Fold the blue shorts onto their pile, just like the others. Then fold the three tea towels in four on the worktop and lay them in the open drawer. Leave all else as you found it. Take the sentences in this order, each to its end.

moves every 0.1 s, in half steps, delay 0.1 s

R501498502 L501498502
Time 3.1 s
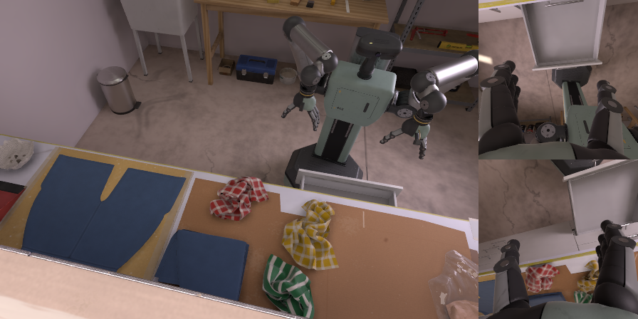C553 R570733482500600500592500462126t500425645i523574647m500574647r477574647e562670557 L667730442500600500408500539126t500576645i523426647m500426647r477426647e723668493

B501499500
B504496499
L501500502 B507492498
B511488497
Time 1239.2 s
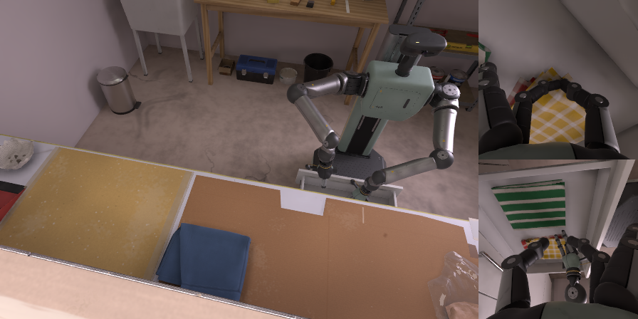C553 R615829462517598496522501598028t500476645i523602630m500522647r477603629e572736530 L671885464491599508591505540000t500510641i523405636m500498640r477405636e742778464

Li500493494r500495496
Li500495495
Lt500505502i500496496r500496496
Lt500504502m500496502r500496496
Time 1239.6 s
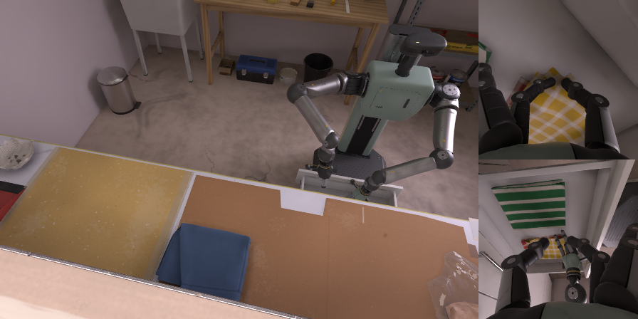C553 R615829462517598496522501598028t500476645i523602630m500522647r477603629e572736530 L670885464491599508591505540010t500514644i523400631m500487646r477401632e742778464

Lt500504502m500496502
Lt500504502
Lt500504501m500497501
L502498501t500504501
L502492501
L502486501t500504501
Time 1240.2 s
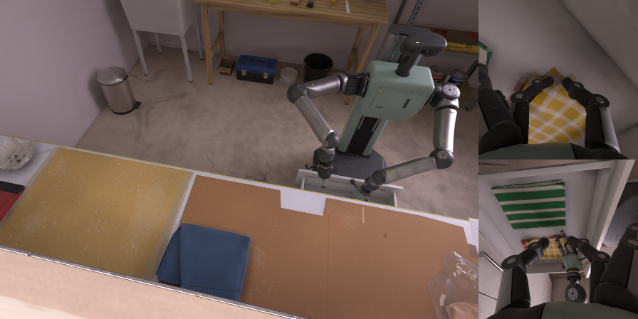C553 R615829462517598496522501598028t500476645i523602630m500522647r477603629e572736530 L670884464491599508591505540015t500517645i523398629m500484647r477401632e742778464

L501480502t500501500m500500499
L501482502t500499500m500501500
L500488500t500498499
Lm500501500
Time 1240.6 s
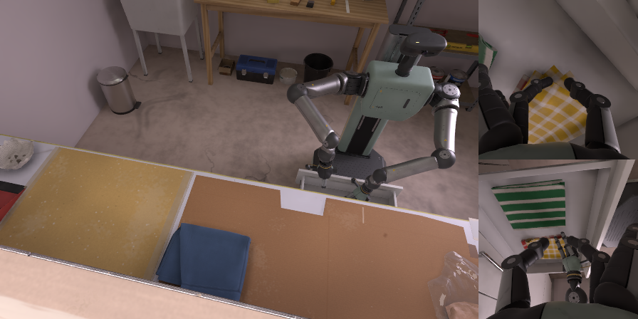C553 R615829462517598496522501598028t500476645i523602630m500522647r477603629e572736530 L671881465491599508591505540017t500518645i523398629m500484647r477401632e743776463

hold
Lt500499500
Lt500503500m500498500
R504500499500496500500 Lt500506500m500494500
R505504496500492500500 Lt500509500m500491500
R507506494501488502500 Lt500511500m500489500
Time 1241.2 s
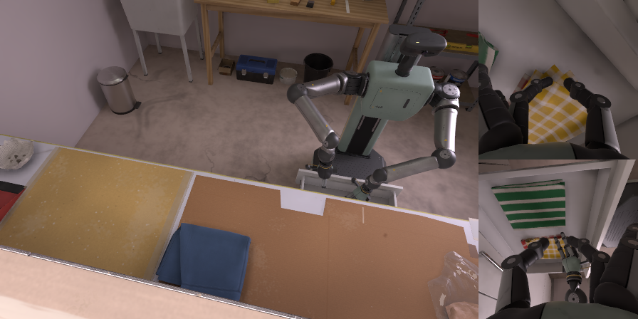C553 R615829462517598496520501598028t500476645i523602630m500522647r477603629e573736529 L670881464491599508591505540019t500519645i523398629m500483647r477401632e743776463

R508506493501486502500 L501496502t500508500
R512508490501484502500 L502494501
R513512488498480501500
R514514485498476501500 L502496499
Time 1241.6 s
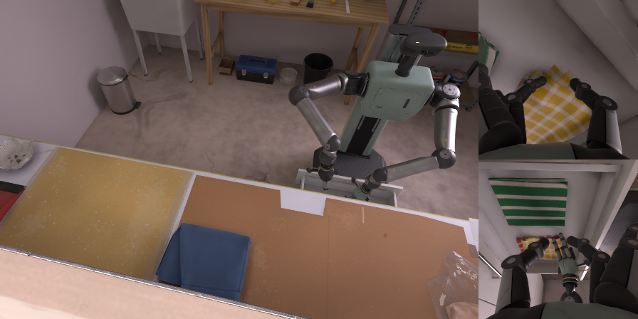C553 R616831460516599498510500599028t500476645i523602630m500522647r477603629e575736526 L670880465491599508591505540039t500529645i523398629m500472647r477401632e743776463

R516514485499474502500 L501496502
R518516482499474504500 L501494502501502502500
R520518482499474502500 L501496502499504504500
R520516482499472502500 L502496501499504504500
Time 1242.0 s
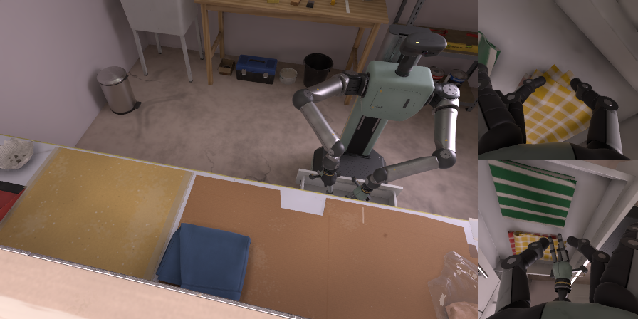C553 R620836456515599501489501599028t500476645i523602630m500522647r477603629e580737517 L670880465490599508592506539040t500529645i523398629m500472647r477401632e744776463

R520516482499472502500 L502496501499502504500
R522516481499472502500 L501496502499502504500
R522518481499472502500 L501496502499504504500
R522518481497474503500 L501496502499504504500
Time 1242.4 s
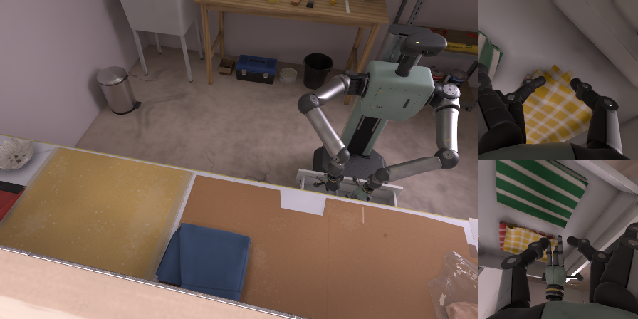C553 R624839452513599503470501595028t500476645i523602630m500522647r477603629e585738512 L670879465488599508592508538040t500529645i523398629m500472647r477401632e746776462

R522516481497474505500 L501496502499502504500
R522518481499472504500 L499496504499502504500
R523520481499472502500e540502465 L501496504501504504500
R523520479497474503500 L501498502501504504500
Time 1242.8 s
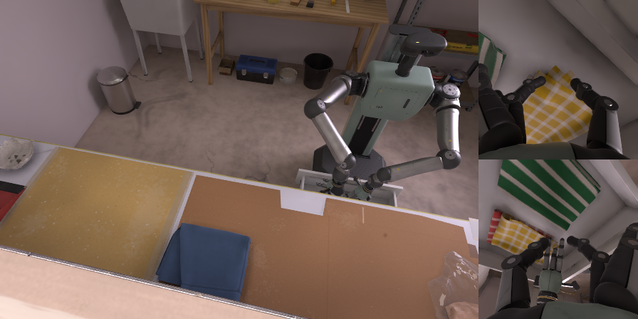C553 R628844448510599504450501587028t500476645i523602630m500522647r477603629e592739505 L670879465485599507593512535040t500529645i523398629m500472647r477401632e748776462

R523520479497472503500 L501496502499504504500
R524522483499472502500 L501498504499504504500
R526524482499472502500 L501498502499504504500
R525524480497474503500 L502498501500504506500
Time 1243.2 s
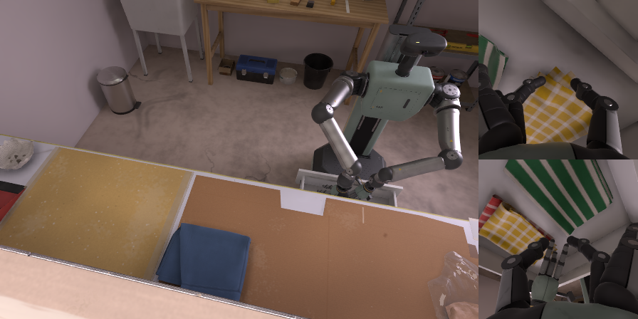C553 R633849443507600505433501574028t500476645i523602630m500522647r477603629e600740499 L670878465482598508594514532040t500529645i523398629m500472647r477401632e750776462

R523528481497474503500 L502498501500504506500
R526530482497472503500e535532477 L501498502500504506500
R528532481497472503500e533536478 L501498502502506506500
R526534482497474503500 L502500501502506508500
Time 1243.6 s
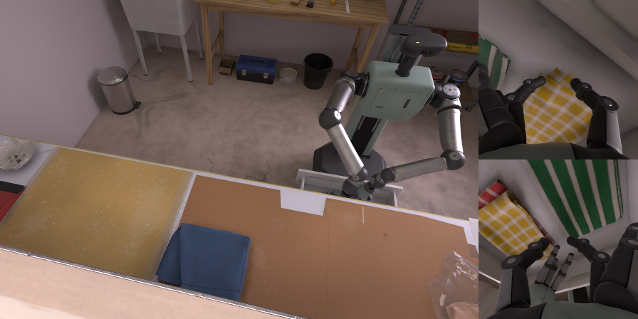C553 R638855438504600504419501559028t500476645i523602630m500522647r477603629e607744493 L670878466478597509594518529040t500529645i523398629m500472647r477401632e753776461

R526536482497474503500 L502500501500506508500
R527538484497472503500e538538481 L503500503500506506500
R527536484496474501500e533542484 L502498501500506506500
R523534487496478501500e532534489 L501498502502506506500
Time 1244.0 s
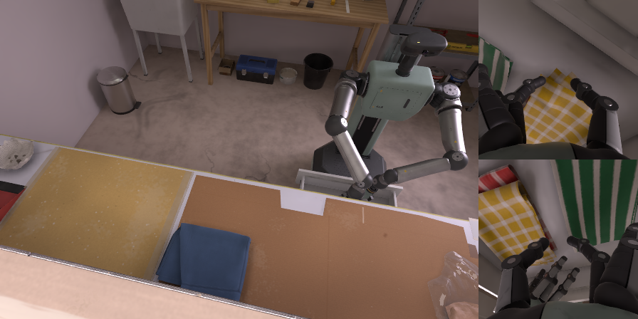C553 R644863434501600503409500541028t500476645i523602630m500522647r477603629e615751489 L670878466474596510594523525040t500529645i523398629m500472647r477401632e756777461

R521528486497482503500e536528489 L500498500502504506500
R516524489497484503500e529524493
R515520494498486501500e522524496 L502500501501502504500
R511514495498490501500e516524497
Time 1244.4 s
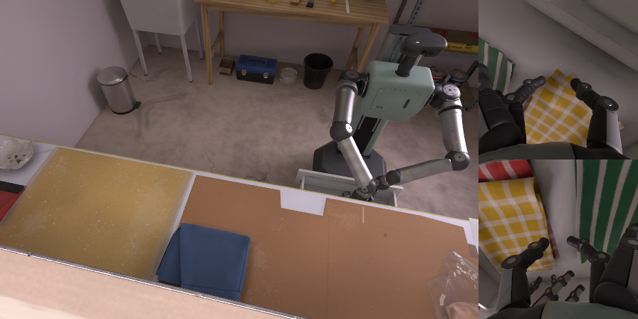C553 R649871431499600501404499526028t500476645i523602630m500522647r477603629e622757487 L670878466471595512594526522040t500529645i523398629m500472647r477401632e759777461

R507510496498494501500e512520499 L501498502501502502500
hold
hold
hold
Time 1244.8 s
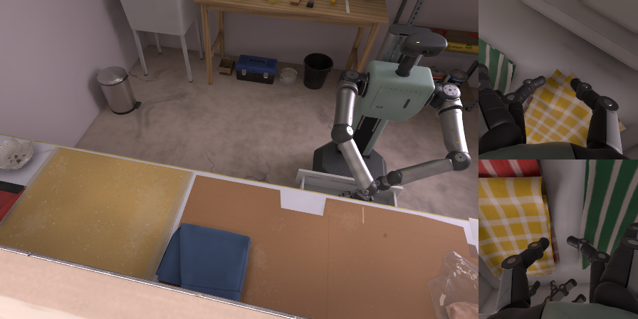C553 R650873430499600500402499521028t500476645i523602630m500522647r477603629e624760487 L670878466469594513594528521040t500529645i523398629m500472647r477401632e760777461

hold
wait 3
R499502502 L501500502
R499506502 L501502502
R499512504 L501506502
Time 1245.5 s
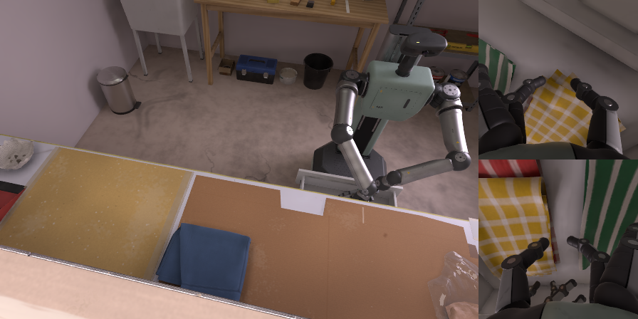C553 R650874430499600500402499521028t500476645i523602630m500522647r477603629e624760487 L670879466469594513594528521040t500529645i523398629m500472647r477401632e759777461

R499514504 L499508502
R499516504 L499508502
R501516502 L499506502
R501516502 L501506502
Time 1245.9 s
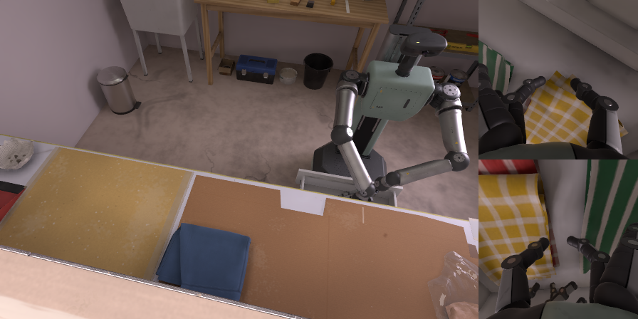C553 R650877430499600500402499521028t500476645i523602630m500522647r477603629e624763487 L670881466469594513594528521040t500529645i523398629m500472647r477401632e759778461

R501516502 L501508502
R501516502 L500508500
R501516502 L500508500
R501512502 L502506501
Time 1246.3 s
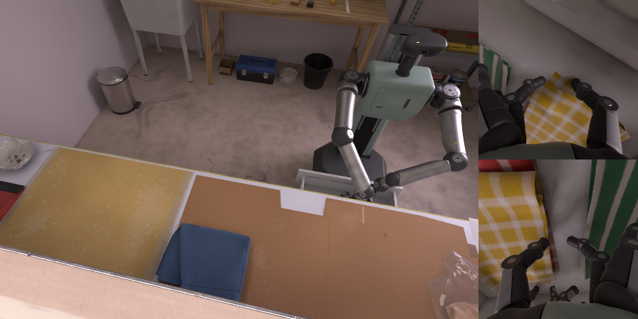C553 R650881430499600500402499521028t500476645i523602630m500522647r477603629e626765487 L670882466469594513594528521040t500529645i523398629m500472647r477401632e758780462

R501508502
L501502502
hold
hold
Lt500502501
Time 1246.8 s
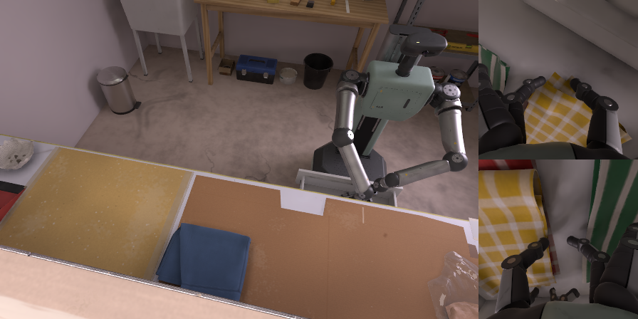C553 R650883431499600500402499521028t500476645i523602630m500522647r477603629e627767487 L670883466469594513594528521039t500529644i523398629m500472647r477401632e758780462

R499496502t500501500
R499486504
R502476506502500499500
R502474514509500495500 L501502502498500501500
R505478524517500493500 Lt500502501
